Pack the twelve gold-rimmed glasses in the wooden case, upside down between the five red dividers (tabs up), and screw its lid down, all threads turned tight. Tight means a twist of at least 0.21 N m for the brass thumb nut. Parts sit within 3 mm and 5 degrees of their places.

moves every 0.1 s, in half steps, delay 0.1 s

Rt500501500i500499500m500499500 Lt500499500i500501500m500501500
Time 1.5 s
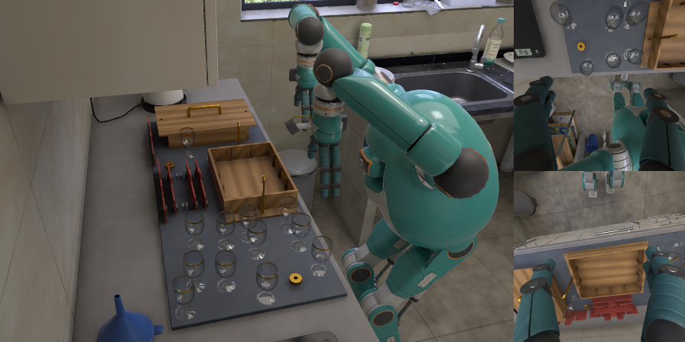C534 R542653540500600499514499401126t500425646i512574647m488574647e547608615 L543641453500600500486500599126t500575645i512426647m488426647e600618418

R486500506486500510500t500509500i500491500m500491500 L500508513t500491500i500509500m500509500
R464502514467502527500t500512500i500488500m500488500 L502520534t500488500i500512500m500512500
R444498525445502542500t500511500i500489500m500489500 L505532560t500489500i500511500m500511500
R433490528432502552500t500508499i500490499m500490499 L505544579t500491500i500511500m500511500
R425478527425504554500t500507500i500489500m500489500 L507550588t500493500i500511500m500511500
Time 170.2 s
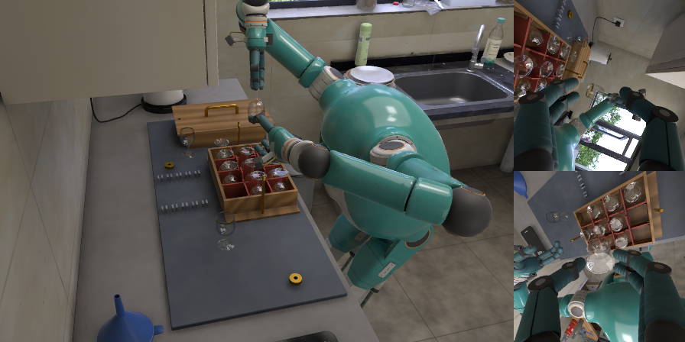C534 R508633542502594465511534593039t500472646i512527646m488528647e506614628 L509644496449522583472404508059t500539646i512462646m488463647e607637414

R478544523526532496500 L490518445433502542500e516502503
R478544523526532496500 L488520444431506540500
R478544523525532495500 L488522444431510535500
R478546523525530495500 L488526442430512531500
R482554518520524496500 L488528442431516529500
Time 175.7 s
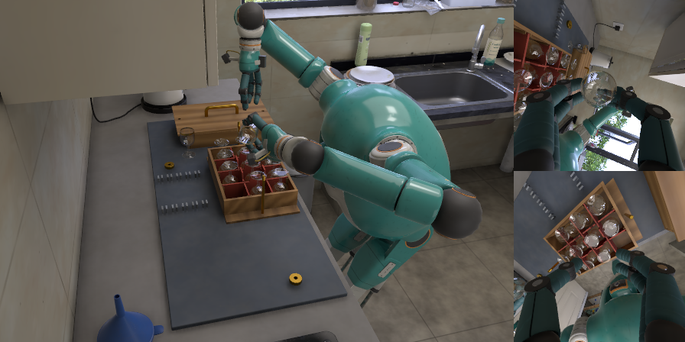C534 R504646548500598481528518594048t500467646i512532646m488532647e505616629 L505643499450520584467405503039t500528645i512472646m488472647e601638413

R526418483471464506500 L517494547553512449500e469506499
R524420482473464506500 L517494547552514447500
R524424482473468506500 L516494549548518446500
R522430482475470505500 L515502546545522443500
R516446488480476504500 L515502546540526443500
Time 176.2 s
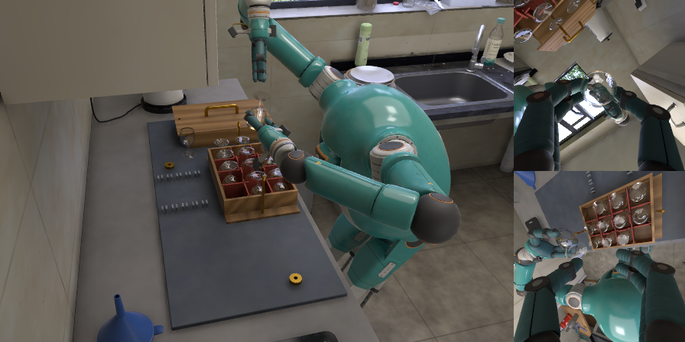C534 R511624543504590457497543590048t500467646i512532646m488532647e507614630 L510642512467498594426439473039t500528645i512472646m488472647e591640413

R511466493487484502500e504496501 L513502546538526443500
R504484495 L514502544535526446500
R501494498498498501500 L515502540532524451500
L512502529524518461500
L507502519516512474500e475510505
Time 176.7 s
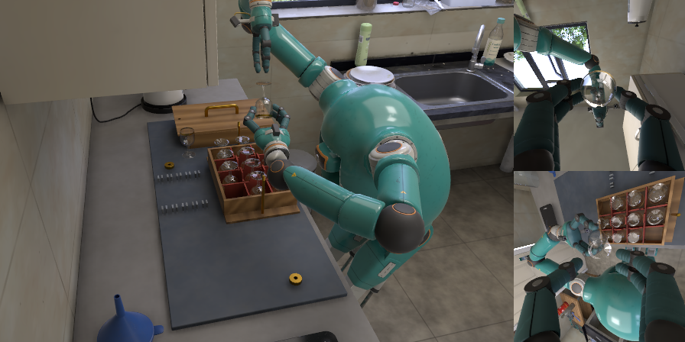C534 R513618541507587451487550586048t500467646i512532646m488532647e507613629 L514642524484478596402491481039t500528645i512472646m488472647e577647413

L503500509510506488500
L501500504
hold
hold
R500516494499500498500
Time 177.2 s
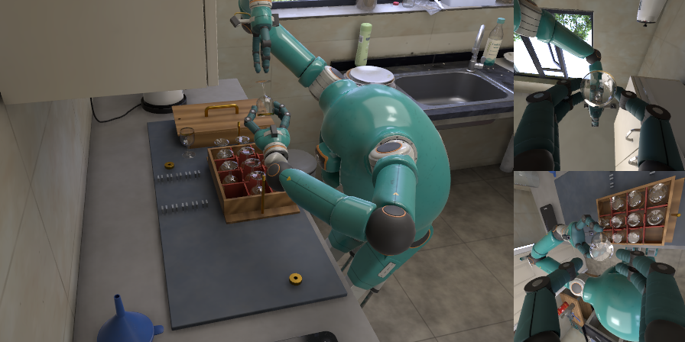C534 R513618541507587451487550586048t500467646i512532646m488532647e507613629 L515642526486474595401500485039t500528645i512472646m488472647e573649414

R499530489
R498532487499500498500
R500528487t500501500m500499500
R500524487t500505499i500497500m500496499
R501520490t500501500i500500501m500499500
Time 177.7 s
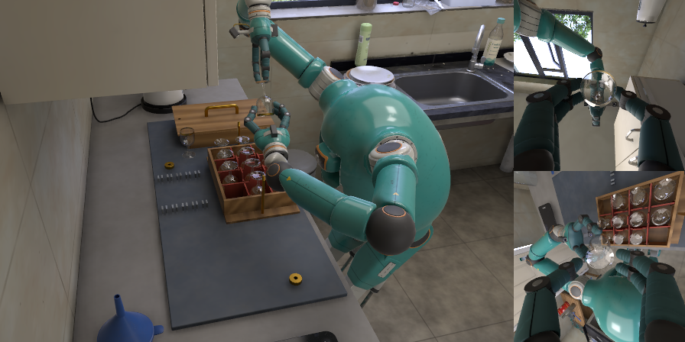C534 R513625538509586450487551585048t500467646i512532646m488532647e506616630 L515642526485474595401500485039t500528645i512472646m488472647e573649414

R502510494i500499500
R501504498t500499500
hold
Rt500505500i500495500m500494500
hold
Rt500505500i500495500
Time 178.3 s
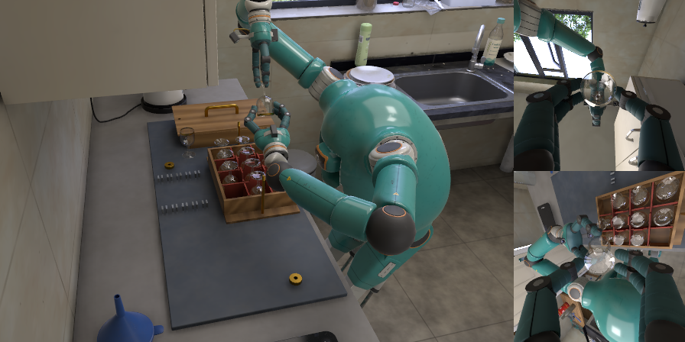C534 R513627537509586450488551585042t500470645i512529647m488528647e505617629 L515642526485474595401500485039t500528645i512472646m488472647e573649414

Rt500501500i500499500m500499500
Rt500504499i500497499m500498499
hold
Rt500505499i500496499m500496499
Rt500505499
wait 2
Lt500495499i500504499m500504499
Lt500499500i500501500m500501500
Lt500502500i500498500m500498500
Lt500503500i500497500m500497500
Lt500504500i500496500m500496500
Lt500506500i500494500m500495500
Li500496500
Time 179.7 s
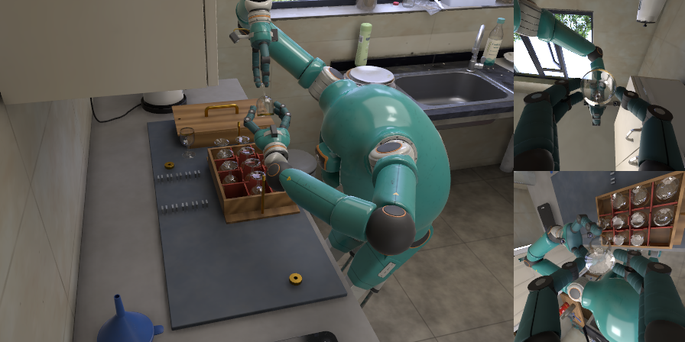C534 R513627537509586450488551585039t500471646i512528647m488526647e505617629 L515642526485474595401500485046t500532646i512468646m488468647e573649414

Li500498500
hold
hold
L502500486t500503500i500497500m500497500
L505498462
L508490446491504508500t500498500i500501500m500502500
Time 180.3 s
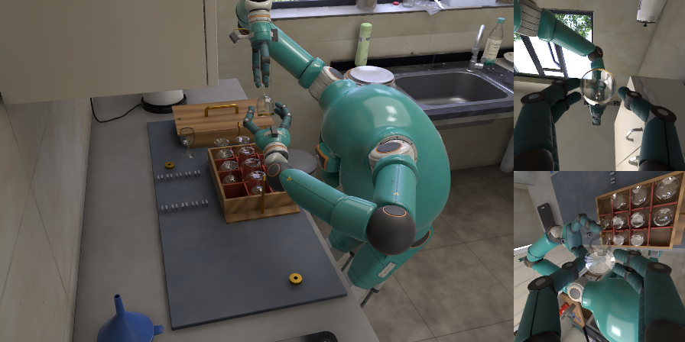C534 R513627537509586450488551585039t500471646i512528647m488526647e505617629 L515642525485474595401500485054t500536646i512465646m488465647e574649414

L511482443479508521500t500493499i500505500m500506500
L510476455466514529500t500499500i500501500m500501500
L506472468460516536500t500495499i500504499m500504499
L505468478456516541500t500500501i500502500m500501500
L505468483454518542500t500499500
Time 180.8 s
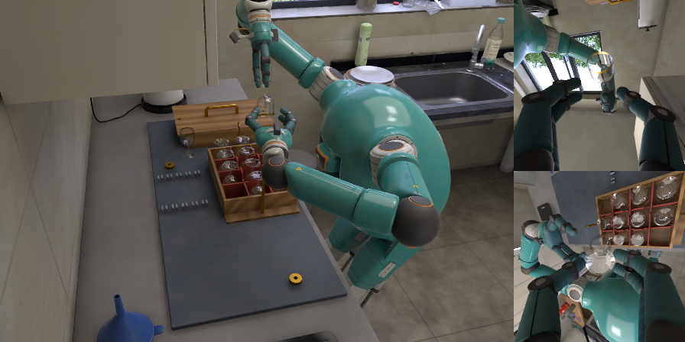C534 R513627537509586450488551585039t500471646i512528647m488526647e505617629 L518637512497494600403478496050t500534645i512466646m488467647e583642413

R501504504502502499500 L505470485454518542500
R501512511509510499500 L505470485456518541500e474464517
R503520518513518498500 L505468485456516541500
R504528522520526498500 L507468483456516541500
R504534528525530495500 L507470483456518541500
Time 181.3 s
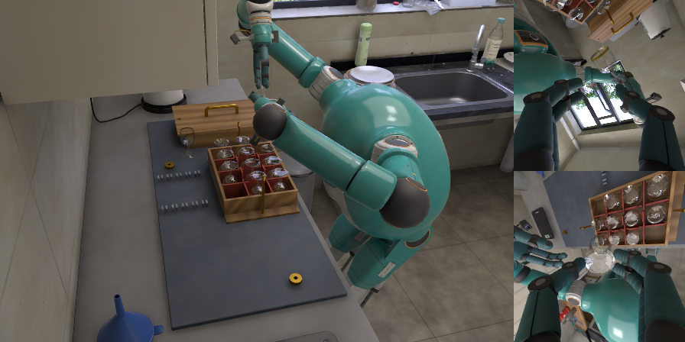C534 R513630540505589455496545589039t500471646i512528647m488526647e506615630 L519629507507540591422445530048t500533645i512468646m488468647e575632418

R503538530525532495500 L507470485456518541500
R503538530525532495500 L508468488456518543500
R503538530525532495500 L508468486456518543500
R503538530527532494500 L508470486457516539500e489456528
R503538530527532494500 L510472488459516538500
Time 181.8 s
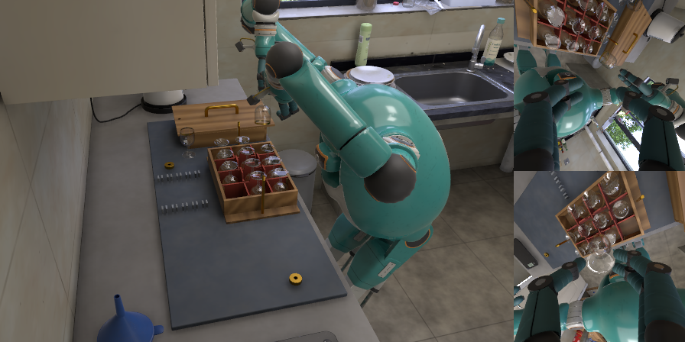C534 R514639547499597474523525594039t500471646i512528647m488526647e508613631 L521623503499572569450440562048t500533645i512468646m488468647e570624423

R504538528525532495500e506490495 L507478490465512533500
R504542528525530495500e506492495 L507486492474510523500
R502548521520524496500 L504492495486506512500
R500560513513516498500 L501496498494502505500
R500558506506508500500
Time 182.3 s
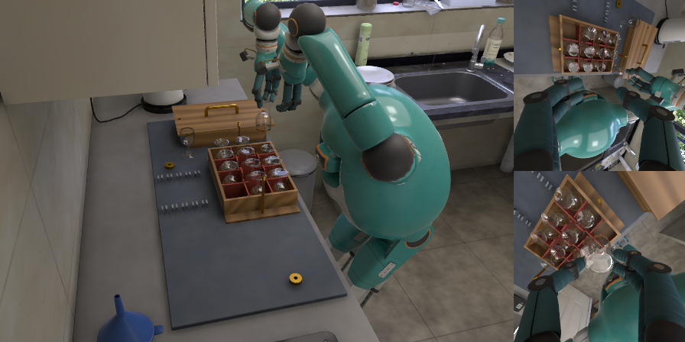C534 R515651555500600497549503587039t500471646i512528647m488526647e508612629 L523618500485586548472450582048t500533645i512468646m488468647e569616428

R501548504
R500530500
R500514500
hold
hold
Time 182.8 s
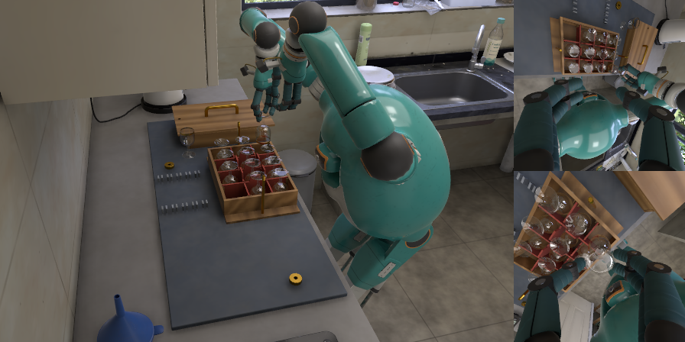C534 R515661556500600500552500586039t500471646i512528647m488526647e506615630 L523618500484587547472450582048t500533645i512468646m488468647e569616428

R498506499504500499500
R497518497507500498500
R499536498
R501548498
R500554500e491514501
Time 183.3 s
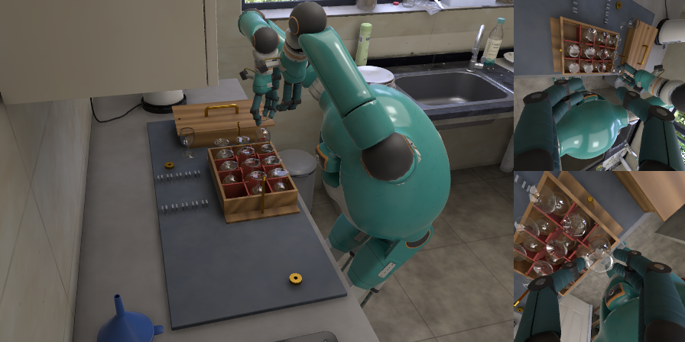C534 R515665556501600503552497586039t500471646i512528647m488526647e505616628 L523618500484587548472450582048t500533645i512468646m488468647e569616428

R500556500e491514501
R500546500
R500534500
R500516500
hold
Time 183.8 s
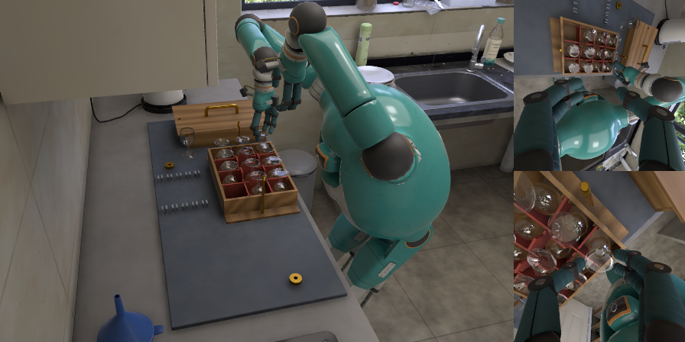C534 R515678556501600503552497586039t500471646i512528647m488526647e502620629 L523618500484587548472450582048t500533645i512468646m488468647e569616428

R500500500
hold
Rt500507498i500495499
R500504500499500502500t500510497i500492498m500494499
R500508500499500504500t500511497i500491498m500493499
R501508502
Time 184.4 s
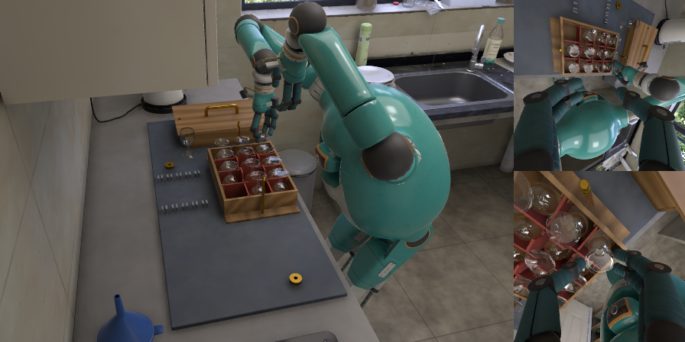C534 R515680556500600502552498586038t500472645i512528647m488526647e502621629 L523618500484587548472450582048t500533645i512468646m488468647e569616428

R499508502t500508498i500493499m500494499
R500506500t500503500i500498500m500498500
Rt500499500i500501500m500501500
Rt500498500i500502500m500502500
Rt500497500i500504500m500504500
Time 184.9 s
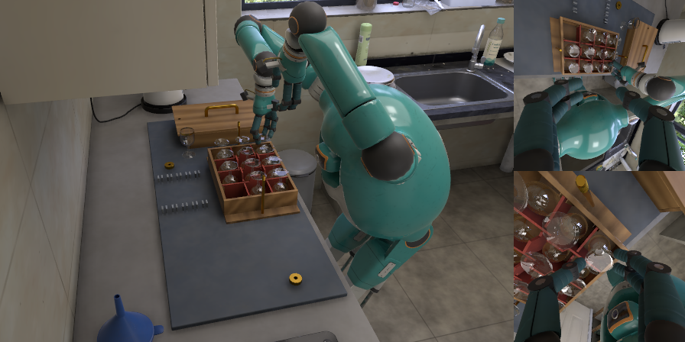C534 R515681556499600502552499586040t500471646i512529647m488527647e502621629 L523618500484587548472450582048t500533645i512468646m488468647e569616428

Rt500497500
Ri500502500
Rm500502500
R500496500
R500480500
R500462500
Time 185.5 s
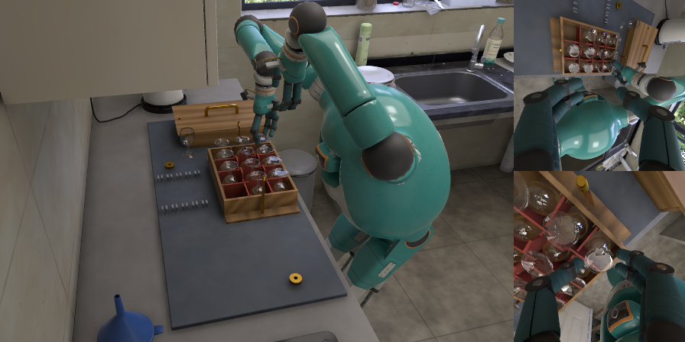C534 R515679556499600502552499586047t500468646i512532647m488531647e502621629 L523618500484587548472450582048t500533645i512468646m488468647e569616428

R498438501499498502500
R493424502499494504500t500496500i500503500m500504499
R478436510493476508500t500493500i500507500m500507499e518486522
R461460519489456515500i500506500e518504545
R448482526486446519500
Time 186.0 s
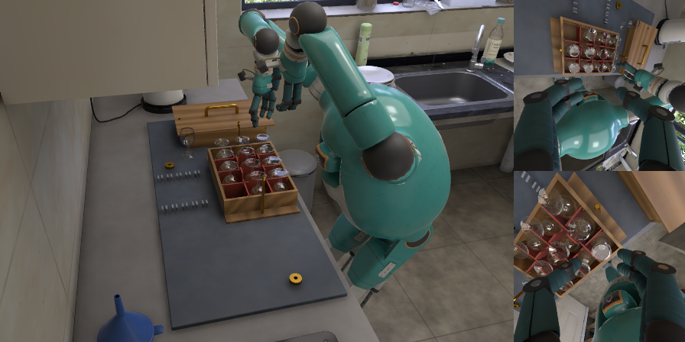C534 R511665557494600498541504591055t500464646i512535647m488535647e505617631 L523618500484587548472450582048t500533645i512468646m488468647e569616428

R446494527485444521500
R446498527485442521500
R446500525485442521500
R446500525485442523500
R446500527485442523500
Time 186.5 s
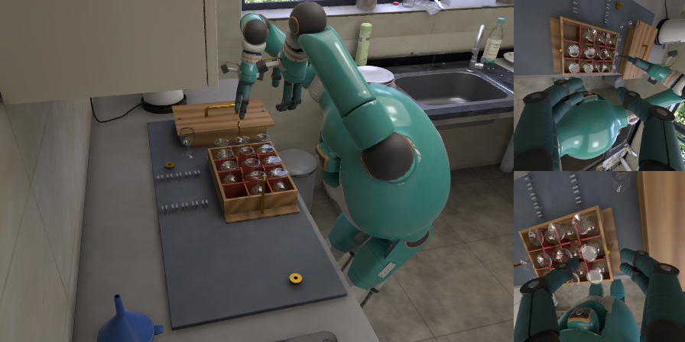C534 R495663565482595475482522596060t500461646i512537647m488538646e511628651 L523618500484587548472450582048t500533645i512468646m488468647e569616428

R444498527487442523500e536528555
R444498525485444521500e535524548
R444498525485444521500
R444498527485442523500
R444500527485442523500
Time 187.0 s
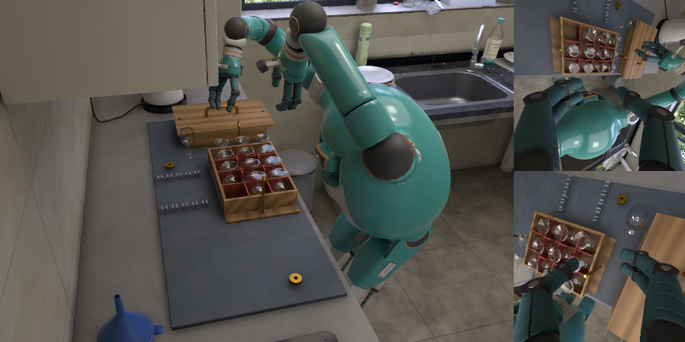C534 R481663570483588455437525573060t500461646i512537647m488538646e518634662 L523618500484587548472450582048t500533645i512468646m488468647e569616428

R442498526485442523500
R442500526487442523500
R442500524487442523500
R442500524487442521500
R442500524487444521500
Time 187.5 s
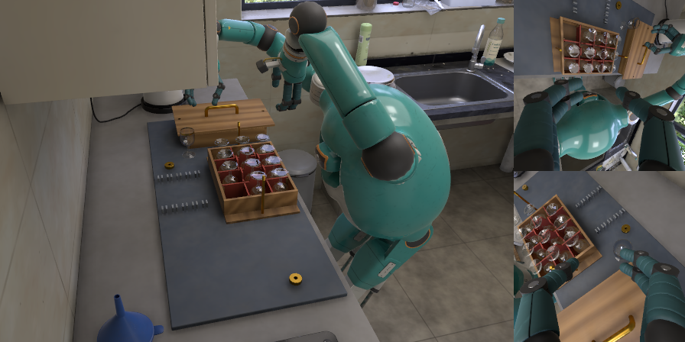C534 R466662577497578438405517526060t500461646i512538647m488538646e519640665 L523618500484587548472450582048t500533645i512468646m488468647e569616428

R442504524485444523500e459516469
R445514523485444521500
R457542516491458516500
R472570510495474511500
R488566505498486508500
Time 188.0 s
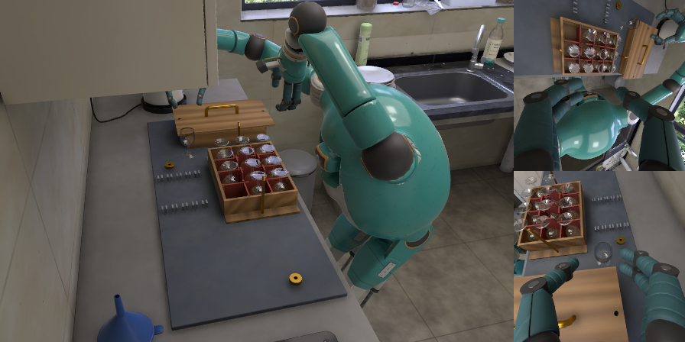C534 R453669582516571431402502480060t500461646i512538647m488538646e508646657 L523618500484587547472450582048t500533645i512468646m488468647e569616428

R497546503
R500522500
R500508500
hold
hold
R500510485
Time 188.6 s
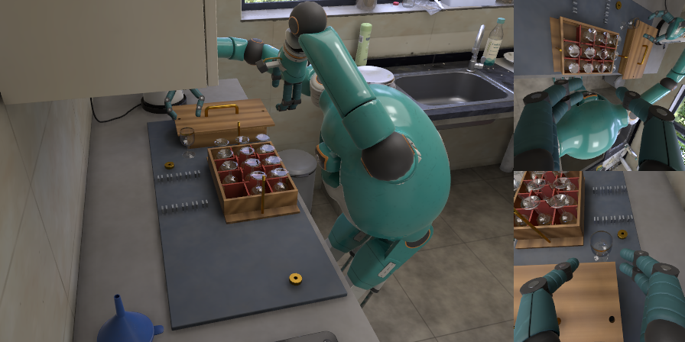C534 R453677582517571431403500476060t500461646i512538647m488538646e508650657 L523618500484587548472450582048t500533645i512468646m488468647e569616428

R503522470
R505530462
R505532462
R504530466
R505528470t500503500i500497500m500496500
